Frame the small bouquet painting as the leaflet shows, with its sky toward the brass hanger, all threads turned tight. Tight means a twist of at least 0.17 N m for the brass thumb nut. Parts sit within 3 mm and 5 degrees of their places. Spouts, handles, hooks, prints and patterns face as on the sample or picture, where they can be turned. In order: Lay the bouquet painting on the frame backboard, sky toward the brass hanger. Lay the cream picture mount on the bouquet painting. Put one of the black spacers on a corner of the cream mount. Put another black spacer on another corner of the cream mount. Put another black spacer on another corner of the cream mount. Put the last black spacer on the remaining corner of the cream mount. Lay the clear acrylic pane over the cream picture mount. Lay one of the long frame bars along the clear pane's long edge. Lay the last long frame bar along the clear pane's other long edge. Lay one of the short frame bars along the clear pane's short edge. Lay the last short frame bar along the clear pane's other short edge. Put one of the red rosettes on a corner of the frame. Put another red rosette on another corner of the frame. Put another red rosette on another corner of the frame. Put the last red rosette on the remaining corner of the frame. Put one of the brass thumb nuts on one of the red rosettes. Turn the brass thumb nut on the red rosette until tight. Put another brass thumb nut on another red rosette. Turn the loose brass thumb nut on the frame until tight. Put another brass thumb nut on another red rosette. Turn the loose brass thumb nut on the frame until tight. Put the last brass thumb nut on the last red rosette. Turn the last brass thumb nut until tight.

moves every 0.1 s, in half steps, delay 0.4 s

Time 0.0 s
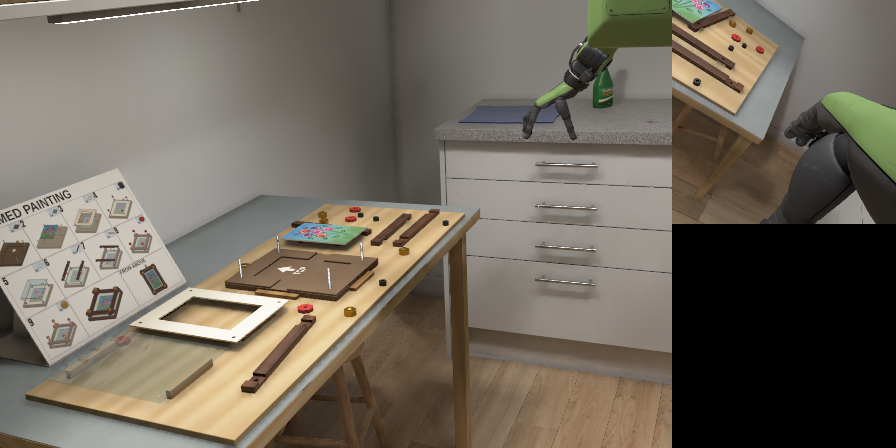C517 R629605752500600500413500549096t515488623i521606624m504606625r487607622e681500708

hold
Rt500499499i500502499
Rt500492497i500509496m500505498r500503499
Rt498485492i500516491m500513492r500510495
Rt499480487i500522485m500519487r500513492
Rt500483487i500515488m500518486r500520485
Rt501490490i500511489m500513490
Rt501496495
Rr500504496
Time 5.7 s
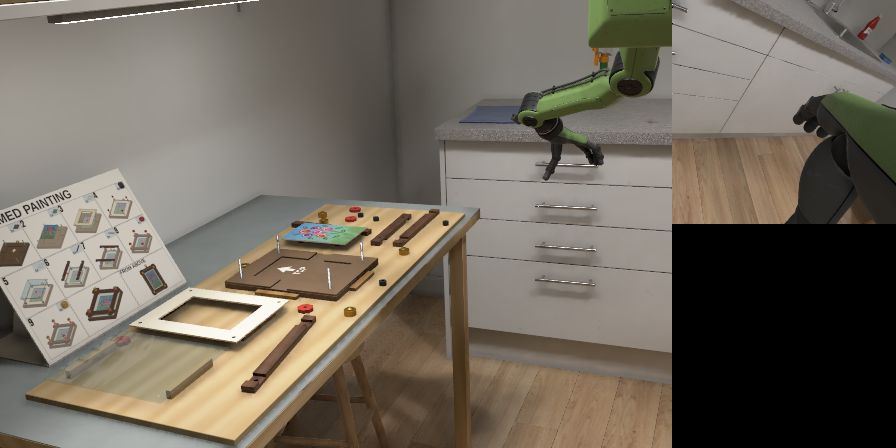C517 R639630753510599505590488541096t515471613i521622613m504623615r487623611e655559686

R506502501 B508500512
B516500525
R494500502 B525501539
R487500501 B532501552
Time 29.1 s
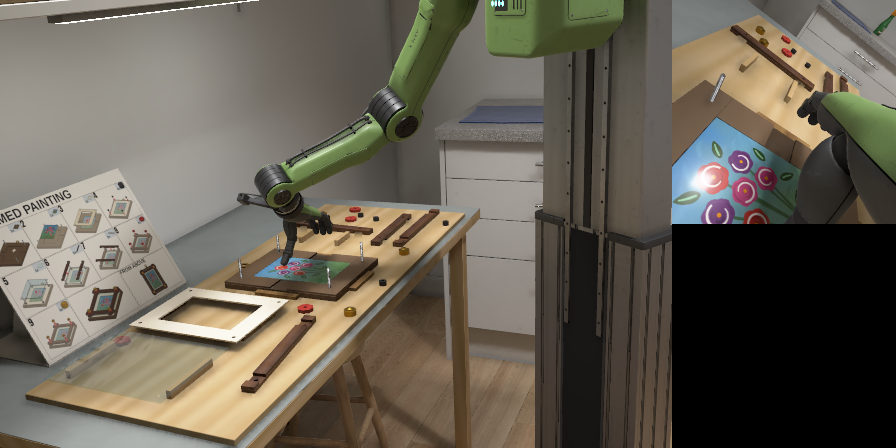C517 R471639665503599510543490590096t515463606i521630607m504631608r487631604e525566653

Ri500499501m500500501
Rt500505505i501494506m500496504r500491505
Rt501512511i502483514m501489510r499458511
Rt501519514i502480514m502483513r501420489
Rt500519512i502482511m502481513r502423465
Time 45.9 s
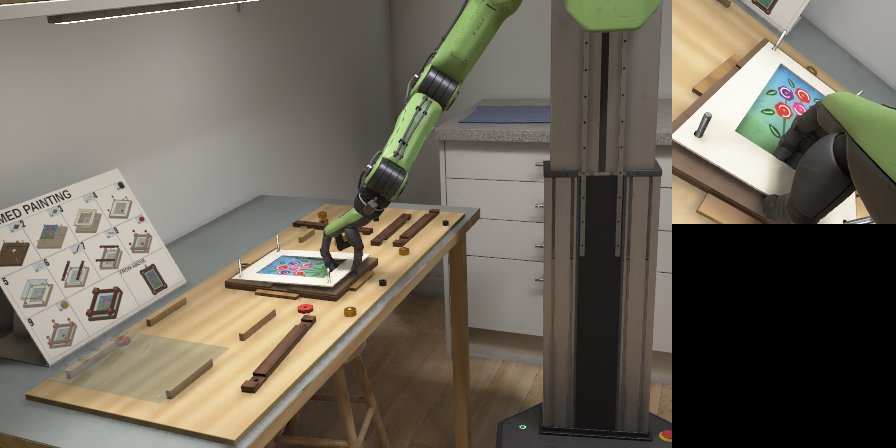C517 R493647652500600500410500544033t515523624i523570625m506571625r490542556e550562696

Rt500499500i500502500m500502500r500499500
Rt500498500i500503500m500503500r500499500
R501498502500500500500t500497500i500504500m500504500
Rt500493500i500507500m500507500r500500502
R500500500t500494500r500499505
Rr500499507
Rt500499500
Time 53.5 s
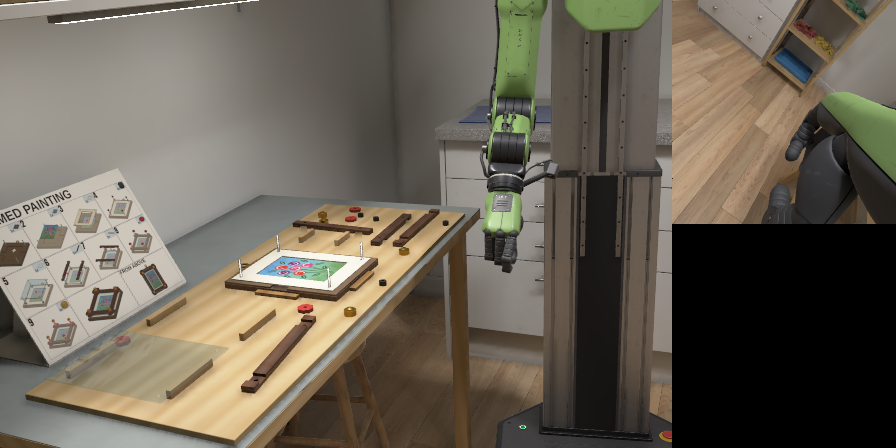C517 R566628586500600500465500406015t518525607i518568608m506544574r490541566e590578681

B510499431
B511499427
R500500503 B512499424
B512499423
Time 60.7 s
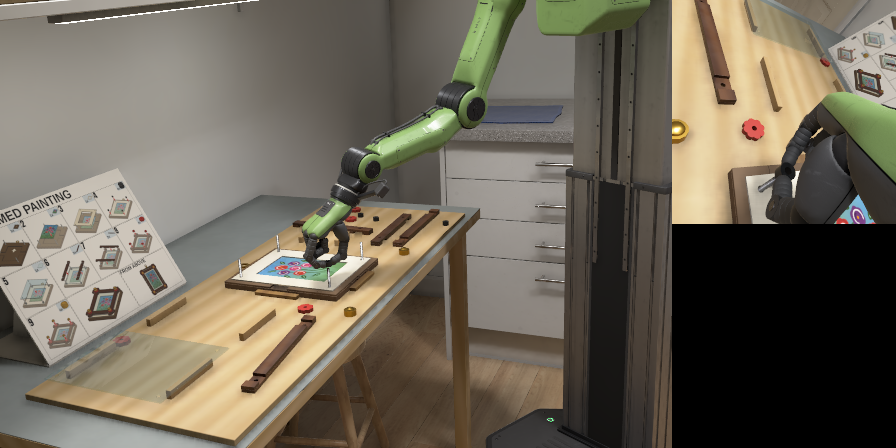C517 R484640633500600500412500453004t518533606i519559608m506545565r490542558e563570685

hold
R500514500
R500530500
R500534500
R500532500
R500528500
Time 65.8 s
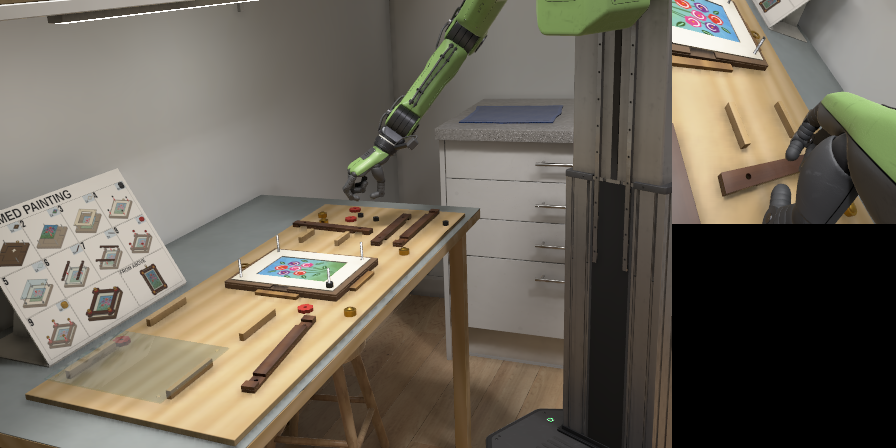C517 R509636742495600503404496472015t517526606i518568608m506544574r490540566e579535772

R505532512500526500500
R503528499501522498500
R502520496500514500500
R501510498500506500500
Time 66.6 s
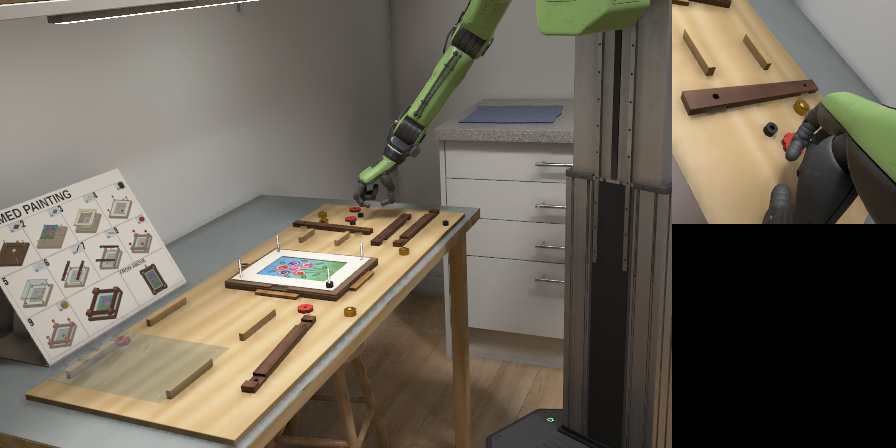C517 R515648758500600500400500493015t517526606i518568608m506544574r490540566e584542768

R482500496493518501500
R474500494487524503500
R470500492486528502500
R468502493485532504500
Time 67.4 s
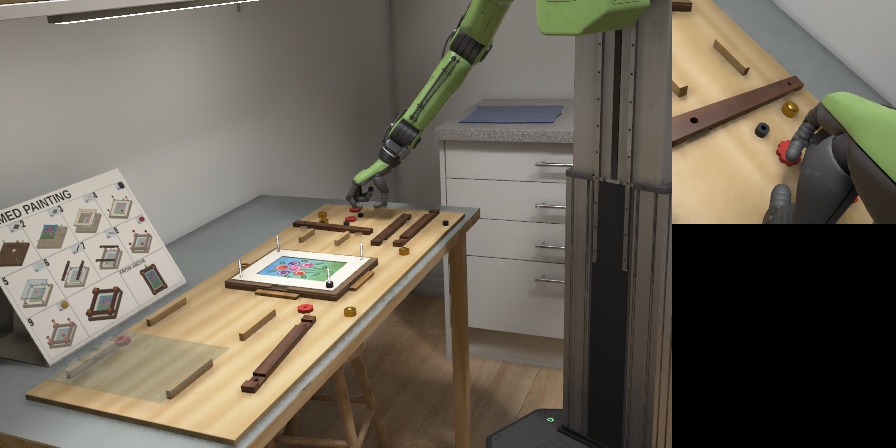C517 R508648757497599489401498516015t517526606i518568608m506544574r490540566e582546766

R469498491487528505500
R476498495489524504500
R482498496490518502500
R490500497
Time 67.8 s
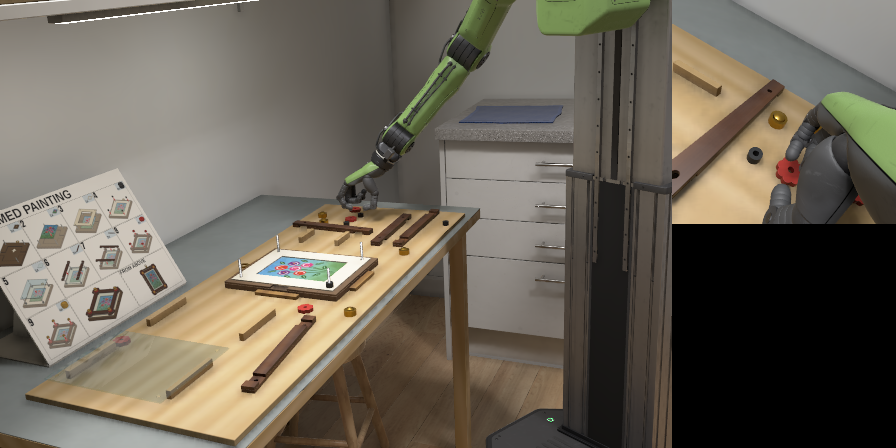C517 R501648755490597479408499539015t517526606i518568608m506544574r490540566e579549762

hold
R500500500500500500500
hold
R498500499
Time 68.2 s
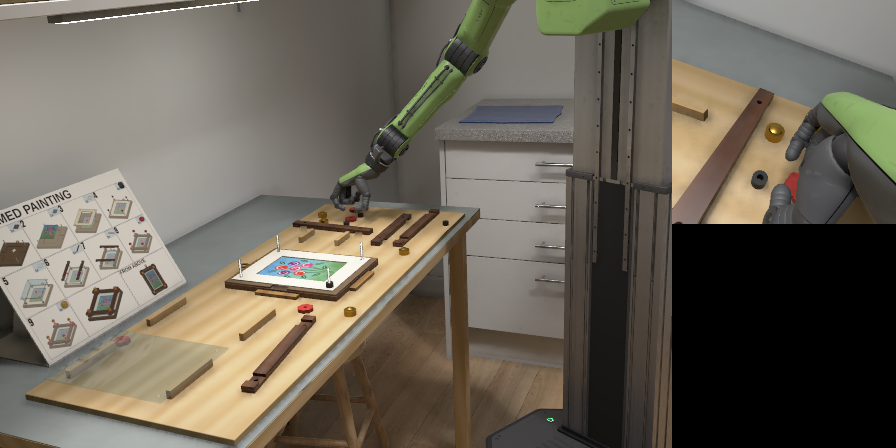C517 R497648753485596475414500551015t517526606i518568608m506544574r490540566e578551760

R493510488500502500500
R486522478500504500500
R486530478
R491530487
R498526495
R501518498
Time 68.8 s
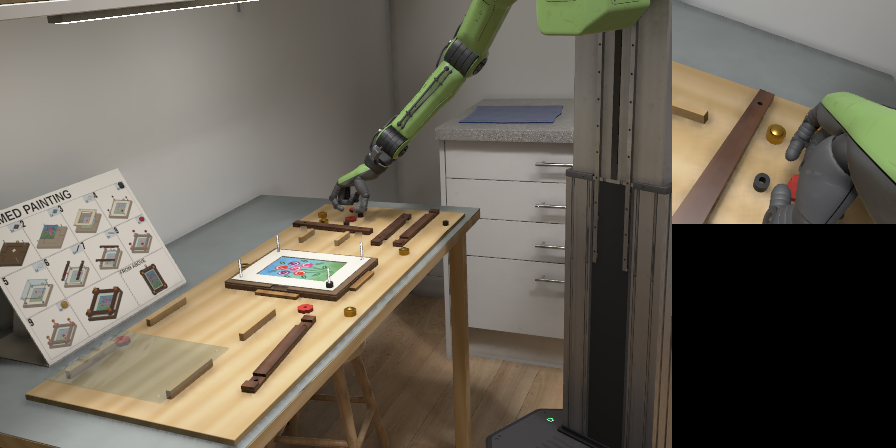C517 R496649752485595475415500552015t517526606i518568608m506544574r490540566e577554757

hold
hold
hold
hold
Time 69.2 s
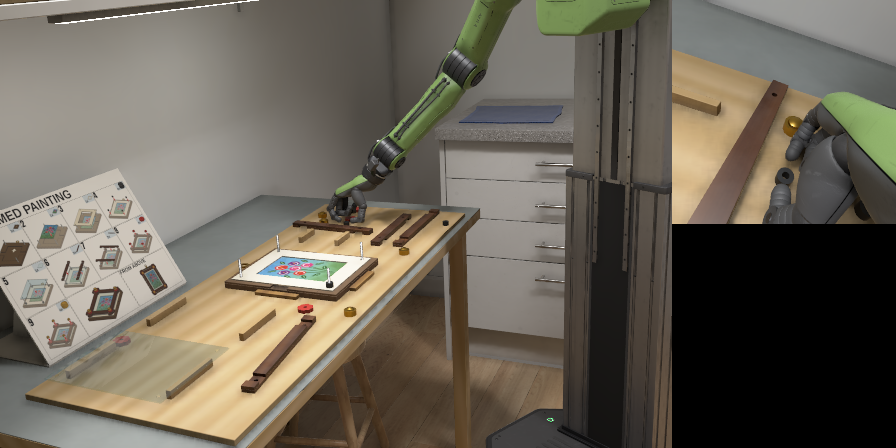C517 R495655749485596475415500552015t517526606i518568608m506544574r490540566e575559750

Rt501504500i500496500
Rt500505500i500495500
R500500500i500495500
Rt500503500i500495500
Ri501495500
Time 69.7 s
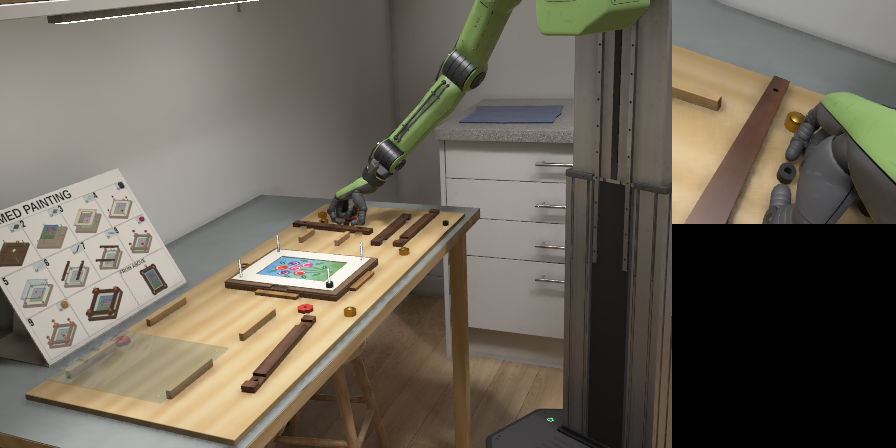C517 R495656749485596475415500552014t517526606i518567608m506544574r490540566e575559750

Ri501495500
Rt500502500i500495500
Rt500499500i500499500
Rt500502499i500498498m500500499r500500499
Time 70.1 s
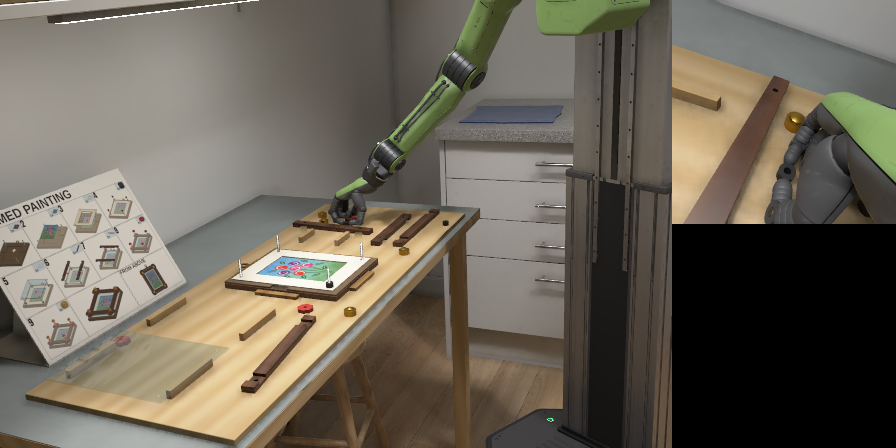C517 R494656749485596475415500552006t517531606i518561608m506544574r490540566e575559750

Rt501503498i501497497m500500497r500500497
R500498500t501505498i501496498
R500484500m500500497r500500497
R500470500t500503499m500500497r500500497
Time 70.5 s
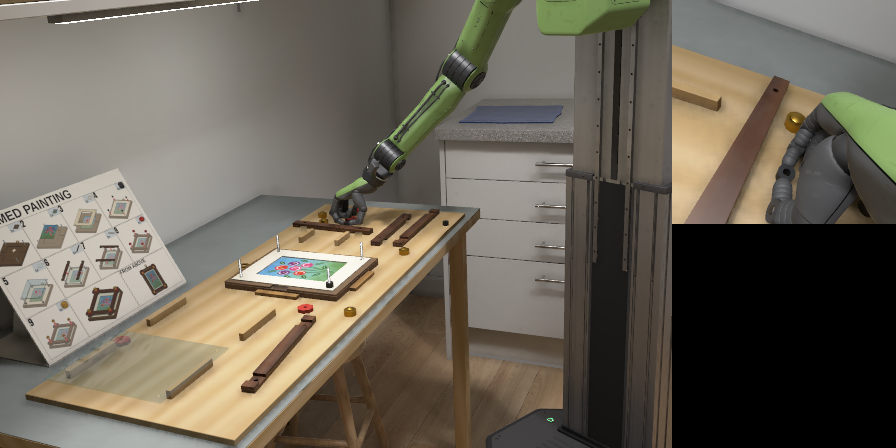C517 R494656749485596475415500552005t517531606i518559608m506544574r490540566e575559750

R502464487m500500497
R503466470500498500500i501495498m500500497r500500497
R504472442501492498500
R508482415501488498500m500500497r500501498
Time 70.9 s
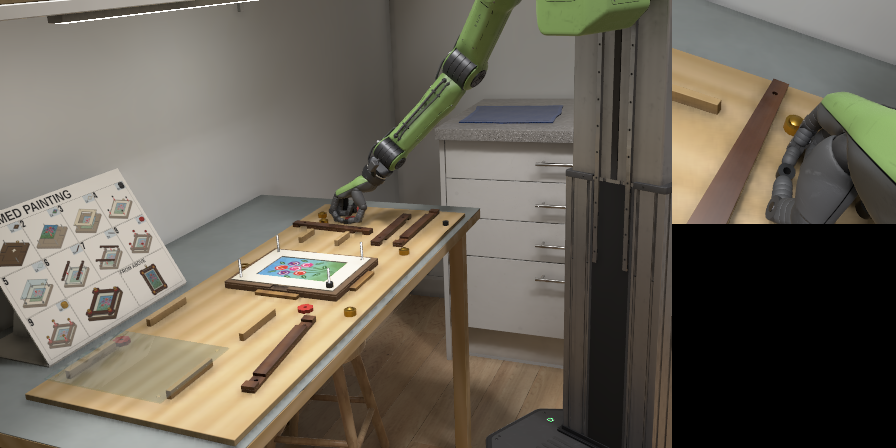C517 R494653749484596475415500552003t518533606i519559608m506544570r490540562e576557753

R511484401501484498500
R512484399501484498500
R513484402500484500500m500501499r500501499
R514484404500484500500
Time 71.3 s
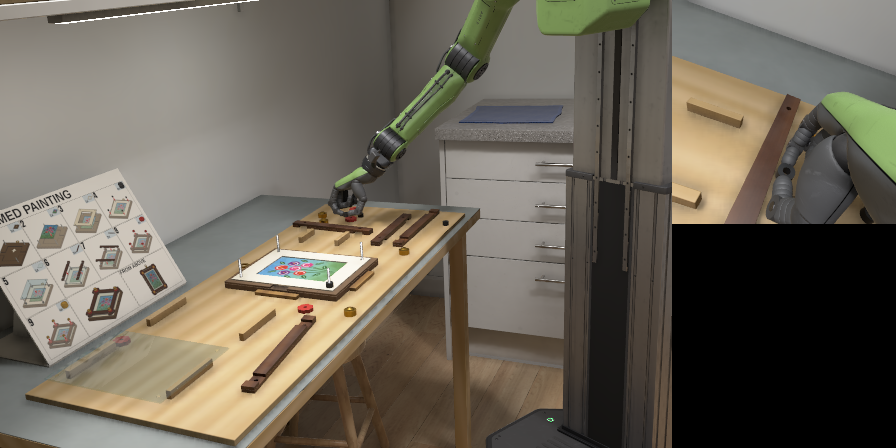C517 R495647738487596475412501548003t518533606i519559608m506544567r490540559e578555756

R513484402500482500500
R511484401500482500500
R513484402500482500500
R513482402498482499500
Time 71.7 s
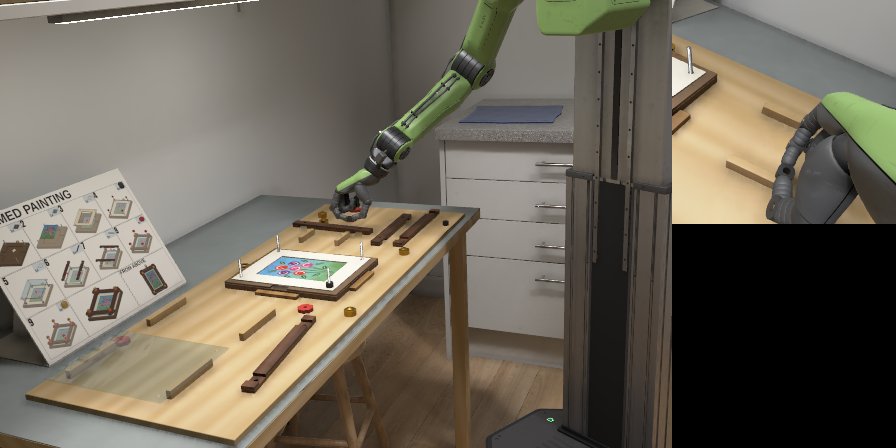C517 R498643717491596474407501537004t518533606i519559608m506545565r490542558e581560751

R511482401497482501500
R510484402497482501500
R512486403499482502500
R511488410499482502500
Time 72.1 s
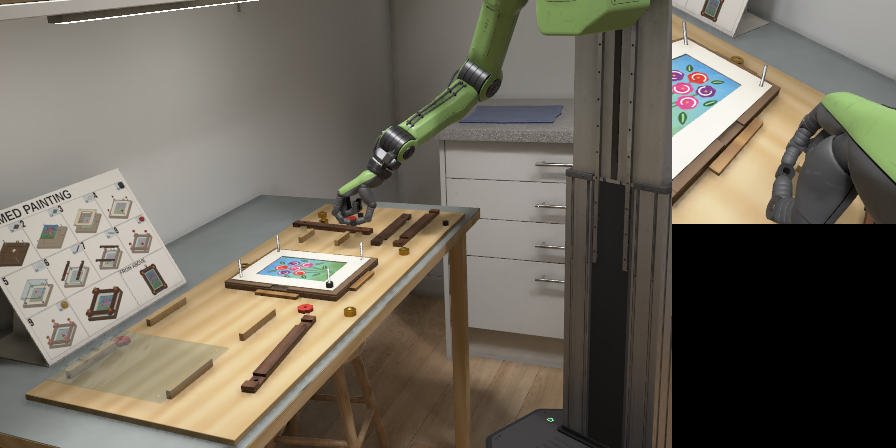C517 R500639696494596473403501524004t518533606i519559608m506545565r490542558e584566742

R509502431499484502500
R506514456499488502500
R503514479
hold
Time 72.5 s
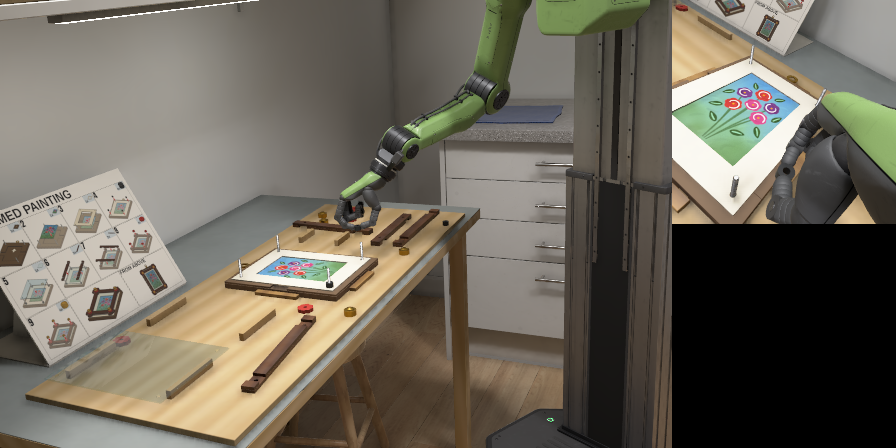C517 R502636675497596471401501511004t518533606i519559608m506545565r490542558e586572730

hold
R503500499
hold
hold
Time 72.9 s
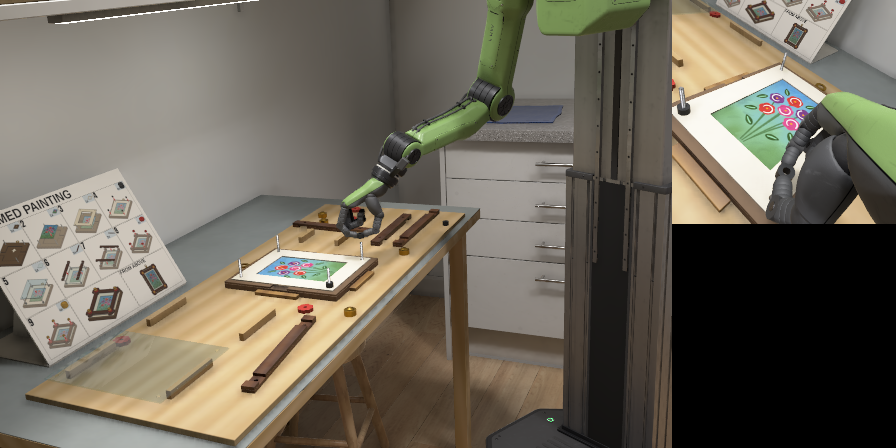C517 R503638669498596471400500506004t518533606i519559608m506545565r490542558e586574725

R499506502
R500512504500500500500
R501514503
R500514500
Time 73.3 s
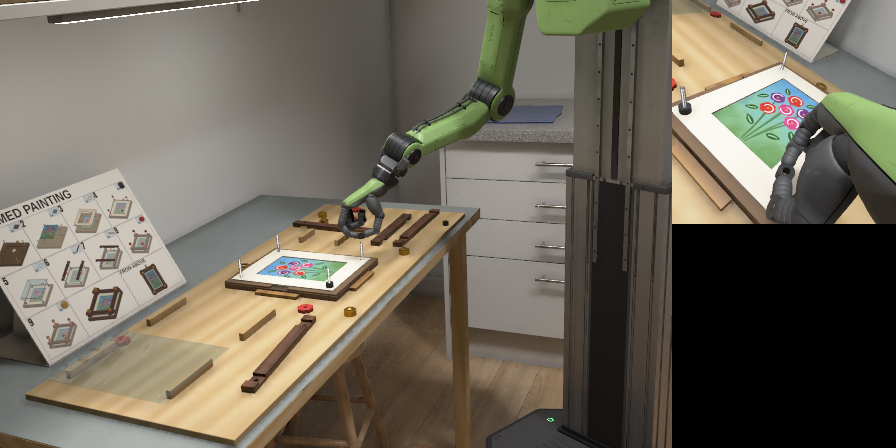C517 R503638669498596471400500506004t518533606i519559608m506545565r490542558e586574725

hold
hold
hold
R500520500500498500500
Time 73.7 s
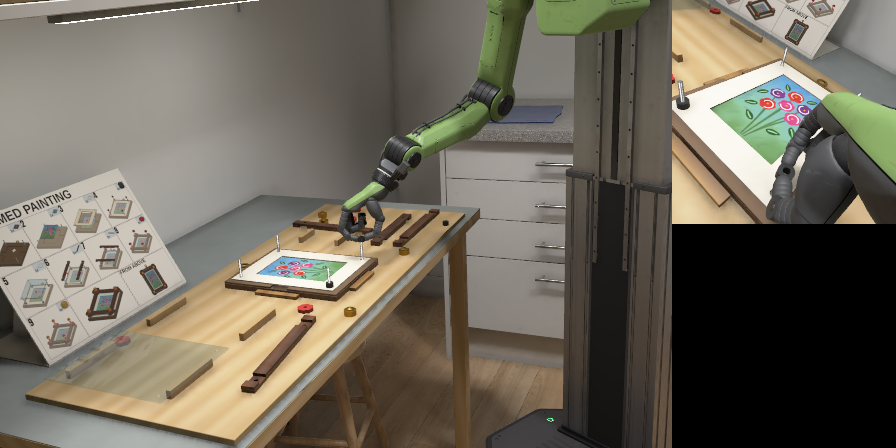C517 R503641670498596470400500505004t518533606i519559608m506545565r490542558e586574724

R500540500
R500544500500498500500
R500538500500498500500
R500522500
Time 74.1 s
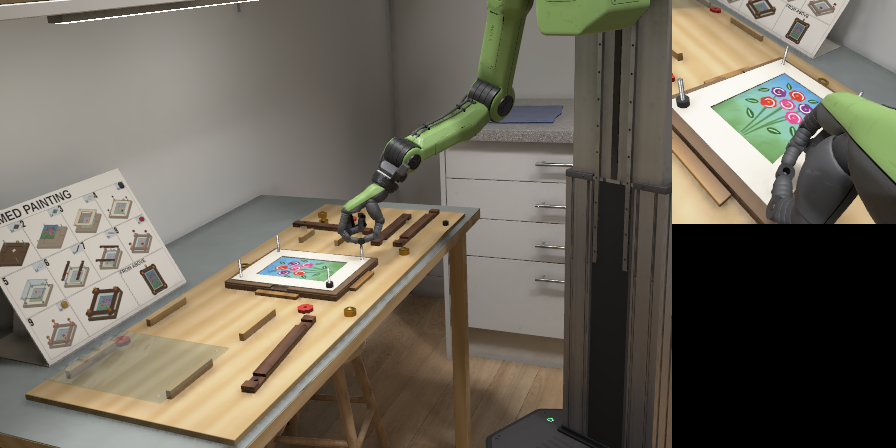C517 R503643670499596471400500505004t518533606i519559608m506545565r490542558e586574723

R502508501
R502500501
hold
Rt500501499i500496498
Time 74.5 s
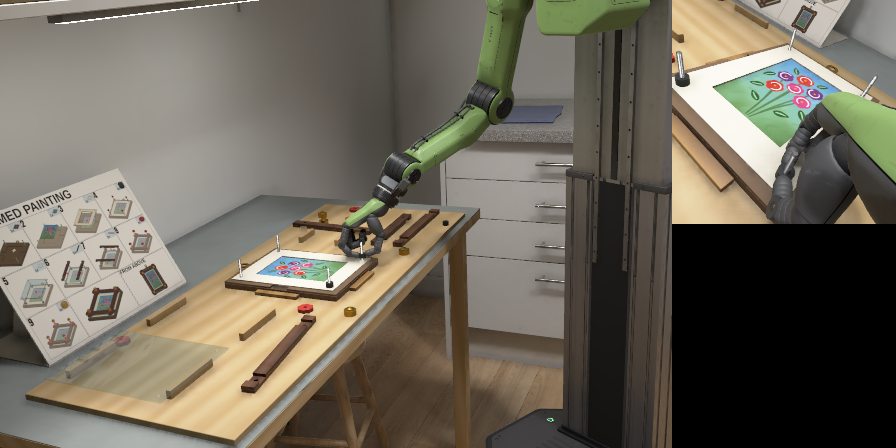C517 R503651670499596470400500504004t518533606i519559608m506545565r490542558e585575720

Ri500499500
Rt500499500i500501500
Rt500497501i500502500
Rt500496501i500503500
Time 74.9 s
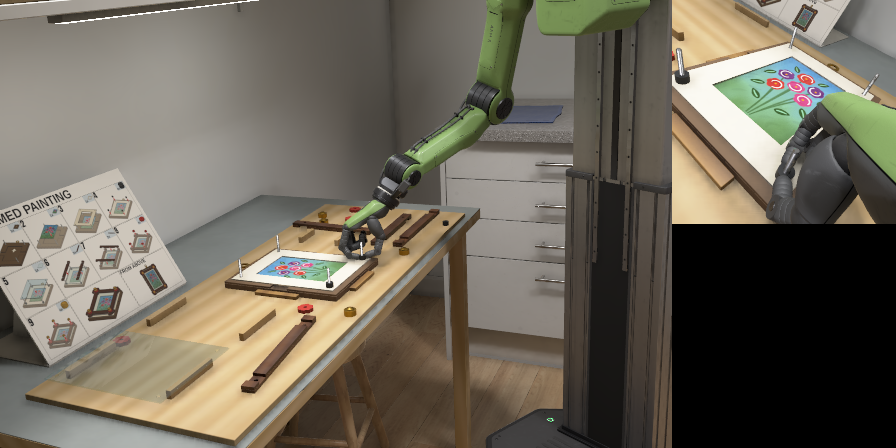C517 R503651670499595470400500504004t518533606i519559608m506545565r490542558e585575720

Rt500495500i500504500
Rt499495500i499508499m500499504r500499504
Ri499506499m500499507r500499505
Rm500499507r500499506
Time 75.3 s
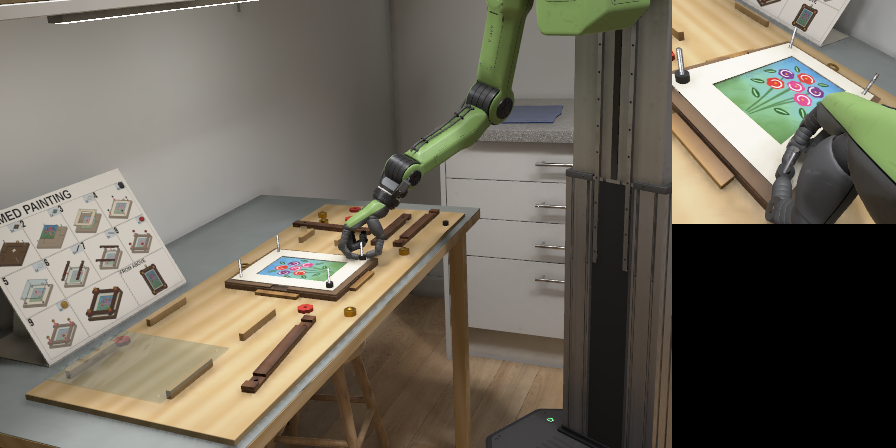C517 R503651670499596470400500504008t518531607i519561609m506545565r490542558e585575720

Rm500500505r500499505
R500496500m500500503
R500476500r500500502
R499454502500502500500
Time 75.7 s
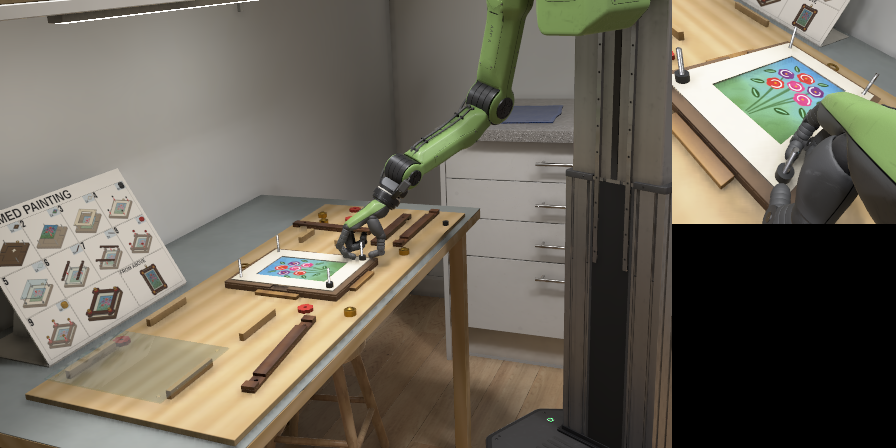C517 R503651670499596470400500504015t517526607i518568608m506544571r490541562e585575720

R500438509500504500500m500500501
R503436521502506501500
R503462553504508502500
R504492582504508502500
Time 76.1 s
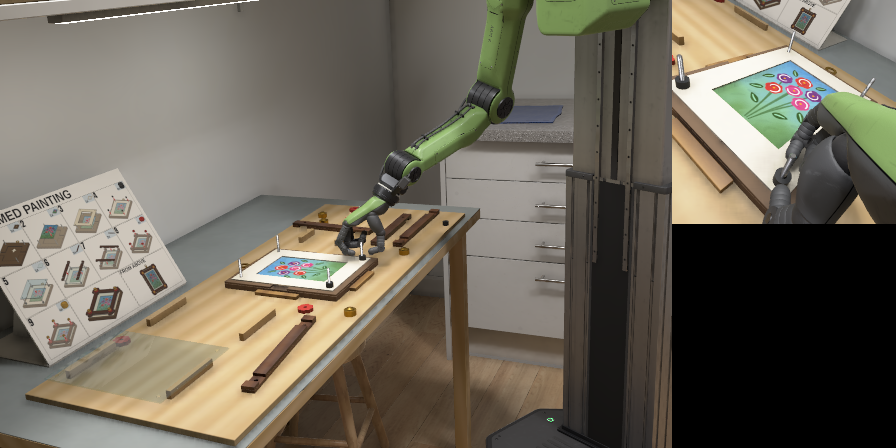C517 R503646670499596471400500504016t517526607i518568608m506544574r490540566e586575722

R505504598505508503500
R505504603505508503500
R503502602504506502500
R504502600504506502500
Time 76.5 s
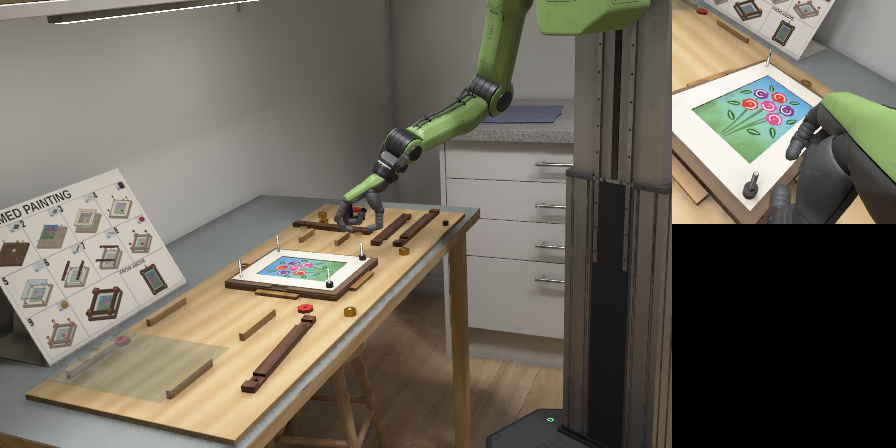C517 R503637681496596473400499510016t517526607i518568608m506544574r490540566e587571734

R504502600504504500500
R503502602504502500500
R503502602503502499500
R503502602503502499500
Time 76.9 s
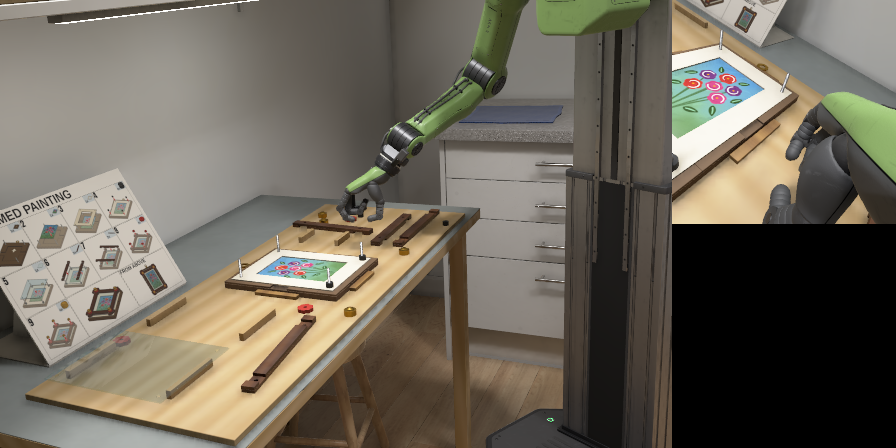C517 R504638703494597476401497514016t517526607i518568608m506544574r490540566e586561751

R503502602504500497500
R502502601504500497500
R503502599502500496500
R502502601
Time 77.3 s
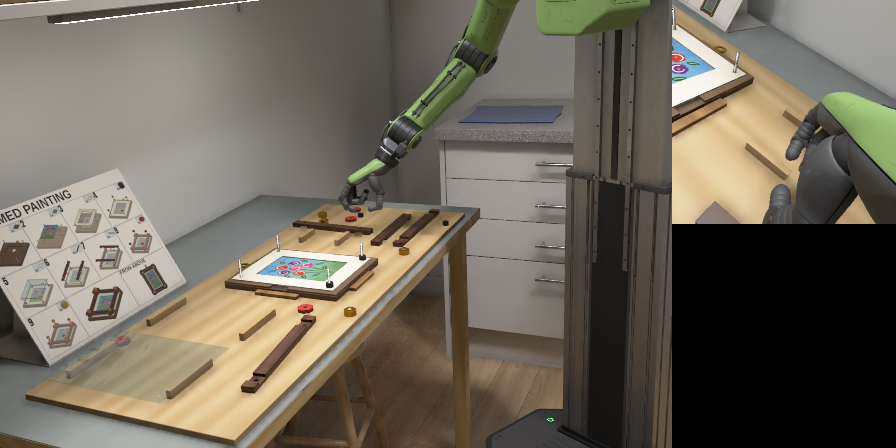C517 R505638725494597478401498516016t517526607i518568608m506544574r490540566e583549763

R502502601501500498500
R500502600503500499500
R500510591503508499500
R502518579502516501500
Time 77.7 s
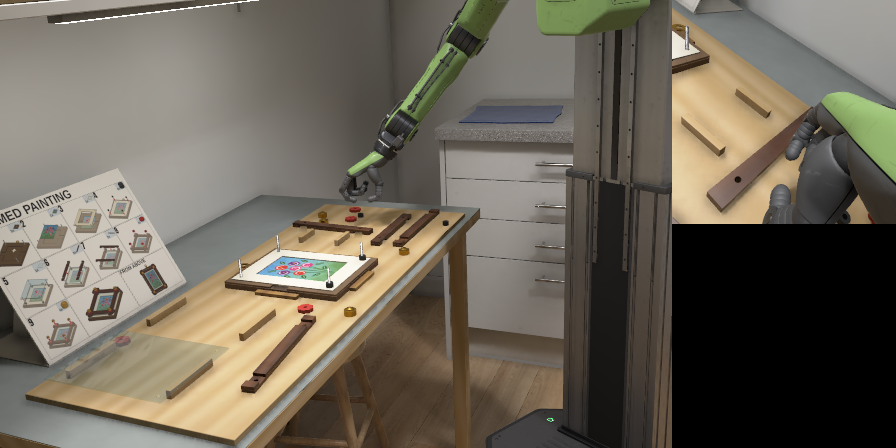C517 R506639747496598479401500515016t517526607i518568608m506544574r490540566e579539770

R502526550502522501500
R503530521502526501500
R503532504500524500500
R502526496500520500500
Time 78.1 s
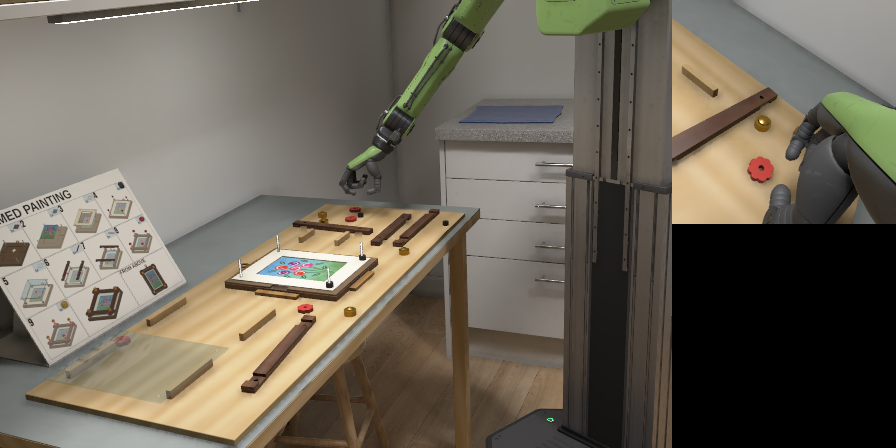C517 R506641767496598480402500521016t517526607i518568608m506544574r490540566e578538771

R499514497
hold
R500500500
hold
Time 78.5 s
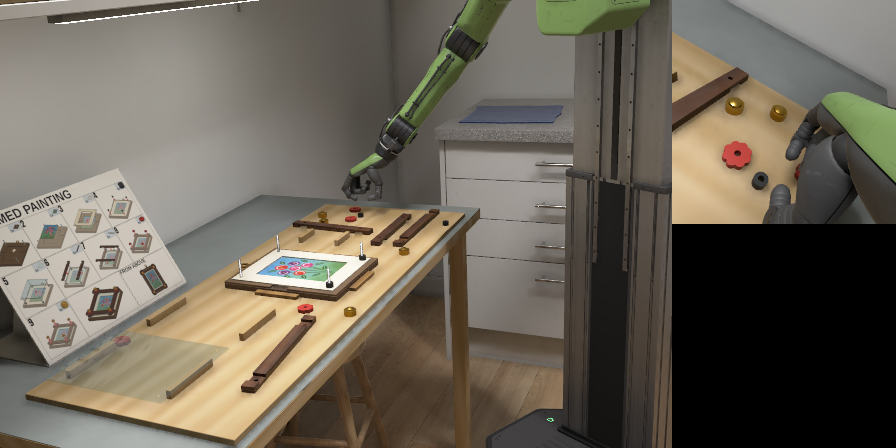C517 R507647770493598481407500537016t517526607i518568608m506544574r490540566e580544766

R501500498500502500500
R496508494500508500500
R490516488500514500500
R489526486500516500500
R491532487500516500500
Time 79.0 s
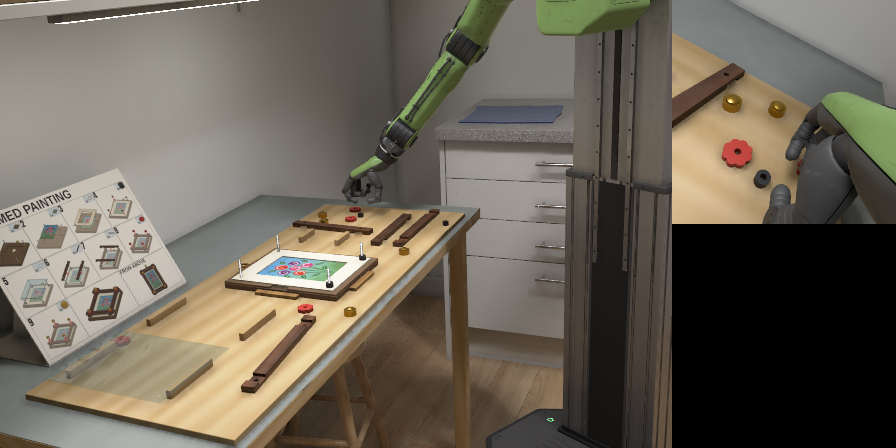C517 R507648770492598482408500538016t517526607i518568608m506544574r490540566e580545766

R495530491500510500500
R497522496
R500512500500502500500
hold
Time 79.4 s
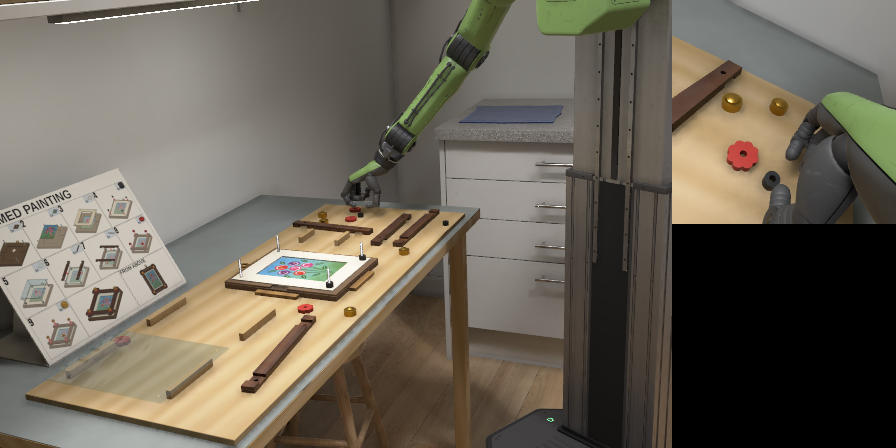C517 R505652768490598482412500547016t517526607i518568608m506544574r490540566e579551760

hold
hold
Rt501505500i500495500
hold
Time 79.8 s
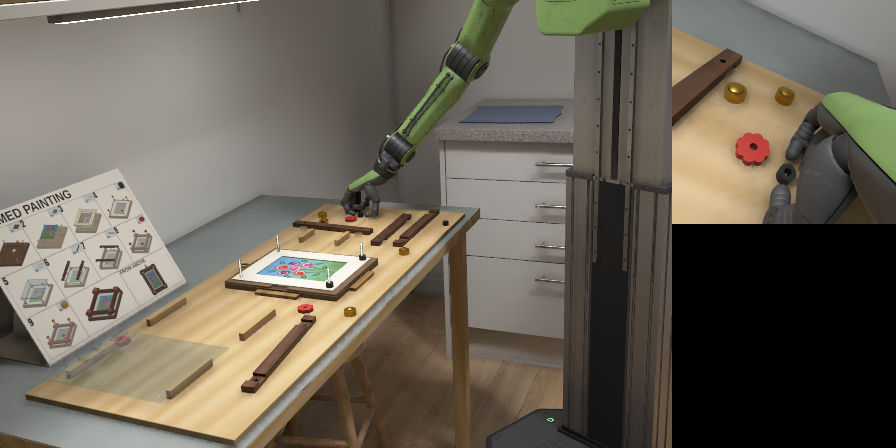C517 R504656767490598482414500551016t517526607i518568608m506544574r490540566e578554757

Ri500495500
Ri501495500
Ri501495500
Rt500501500i501495500
Rt499503500i500495500
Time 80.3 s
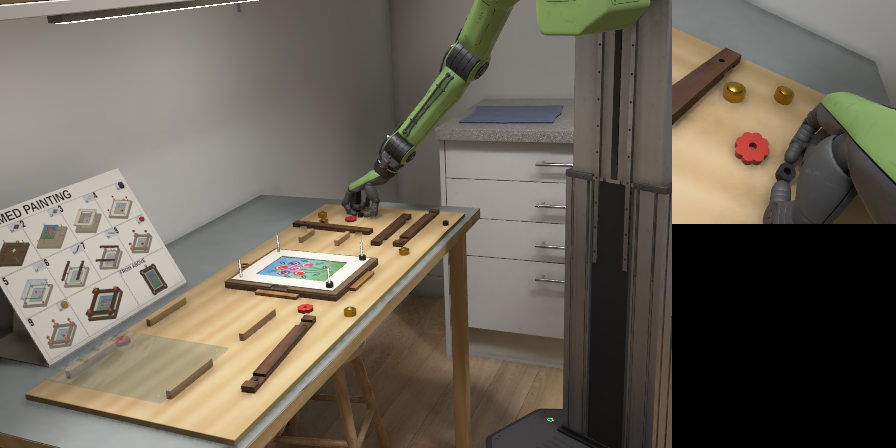C517 R504656767490598482414500551009t518530607i518564608m506544574r490540566e578554757

Rt499504500i500495500
Rt500501499i500498499m500500499
Rt501503498i501497497m500500497r500500497
R499492502500498500500
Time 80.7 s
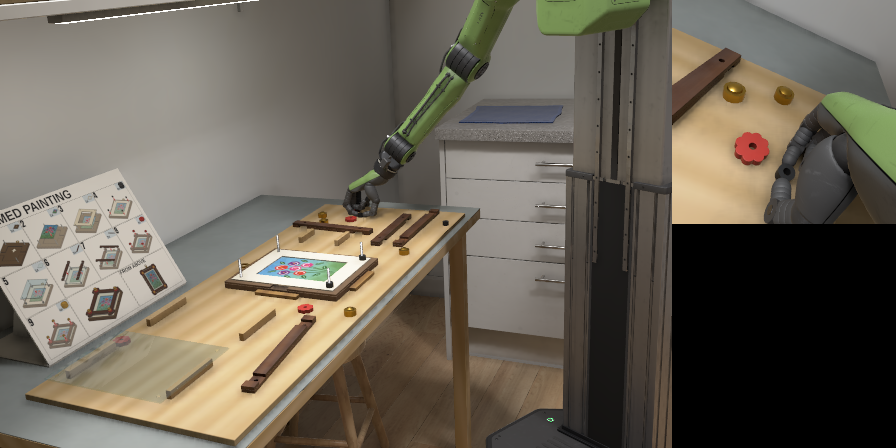C517 R504656767490598482414500551005t518531607i518559608m506544574r490540566e578554757

R497476501502496501500t501505498i501495498m500500497r500500497
R499466502502494501500m500500497r500500497
R501466498500494500500m500500497r500500497
R502474496500494500500m500500497
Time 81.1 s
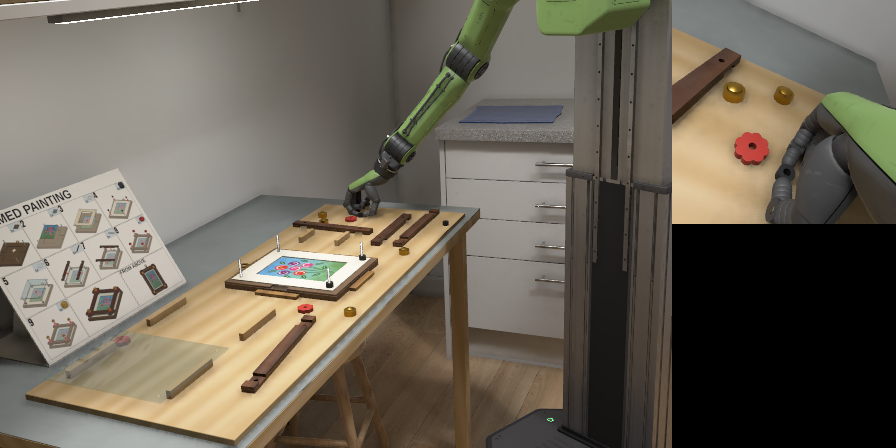C517 R504655767490598482413500550004t518532606i519558608m506544572r490540564e578553758

Rt500504498m500500497r500501497
hold
R501500498m500500497r500501498
hold
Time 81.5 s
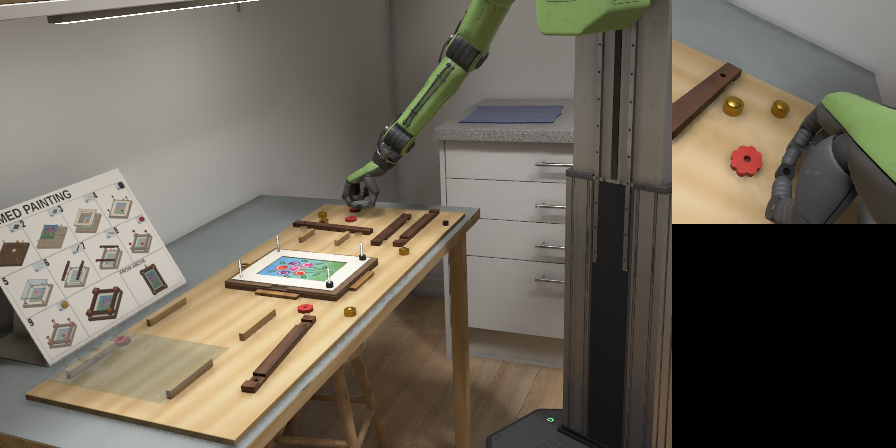C517 R504649767491598483411500546003t518533607i519558609m506544568r490540561e579547764

R494496490
R478490472501500503500
R462480450503500504500
R451470436503502504500
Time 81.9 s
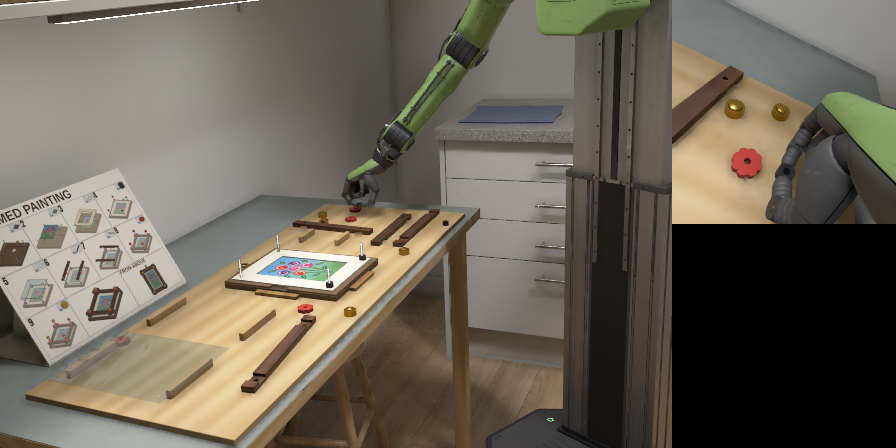C517 R504649767491598483411500546003t518533607i518558609m506544565r490541558e579547764

R448462428504502506500
R447458423504502506500
R449456422505502504500
R452456421505502504500
